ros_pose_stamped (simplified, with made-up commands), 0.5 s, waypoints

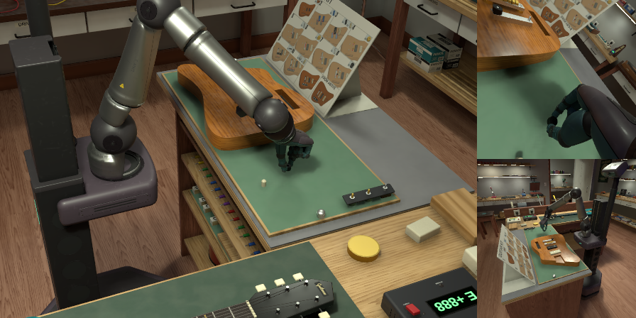R 455 -204 905, 1 0 -100, 87 49 1, 5, tips 15 32 124, 15 60 126, 6 44 63, -10 42 56, -21 41 52. Base. Camera -184 -1321 1831, 33 74 -58, 92 -39 2
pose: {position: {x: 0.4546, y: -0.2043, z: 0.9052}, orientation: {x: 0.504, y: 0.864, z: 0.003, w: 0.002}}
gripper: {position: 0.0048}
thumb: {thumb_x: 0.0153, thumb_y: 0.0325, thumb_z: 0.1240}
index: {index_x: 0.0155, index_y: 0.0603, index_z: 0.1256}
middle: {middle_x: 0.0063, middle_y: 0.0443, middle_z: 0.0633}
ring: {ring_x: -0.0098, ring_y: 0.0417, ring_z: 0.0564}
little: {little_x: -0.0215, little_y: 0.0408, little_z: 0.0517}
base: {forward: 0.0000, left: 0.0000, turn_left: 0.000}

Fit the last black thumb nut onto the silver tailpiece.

pose: {position: {x: 0.4878, y: -0.0968, z: 0.9375}, orientation: {x: 0.064, y: 0.998, z: 0.006, w: -0.001}}
gripper: {position: 0.0000}
thumb: {thumb_x: 0.0160, thumb_y: 0.0406, thumb_z: 0.1214}
index: {index_x: 0.0166, index_y: 0.0523, index_z: 0.1230}
middle: {middle_x: 0.0063, middle_y: 0.0450, middle_z: 0.0626}
ring: {ring_x: -0.0106, ring_y: 0.0421, ring_z: 0.0561}
little: {little_x: -0.0214, little_y: 0.0414, little_z: 0.0511}
base: {forward: -0.0001, left: 0.0000, turn_left: 0.000}
